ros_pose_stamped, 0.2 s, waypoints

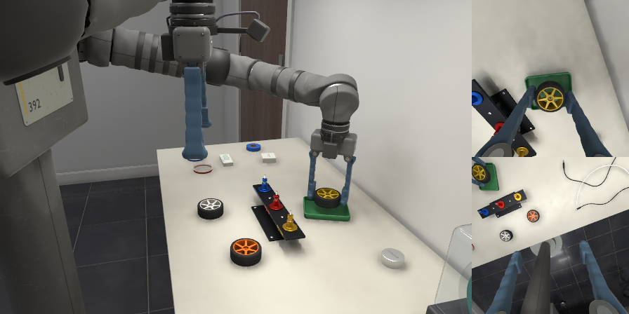R 400 -115 298, 0 0 -100, 7 -100 0, 124. L 673 163 46, 0 0 -100, 93 -37 0, 63. Camera 486 -660 491, -5 92 -39, 100 5 0
right_pose: {position: {x: 0.3995, y: -0.1152, z: 0.2985}, orientation: {x: -0.999, y: -0.035, z: 0.000, w: 0.001}}
right_gripper: {position: 0.1240}
left_pose: {position: {x: 0.6734, y: 0.1630, z: 0.0463}, orientation: {x: -0.827, y: -0.563, z: 0.000, w: 0.001}}
left_gripper: {position: 0.0635}

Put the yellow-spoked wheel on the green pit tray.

left_pose: {position: {x: 0.6719, y: 0.1619, z: 0.0461}, orientation: {x: -0.826, y: -0.563, z: -0.001, w: 0.000}}
left_gripper: {position: 0.0536}
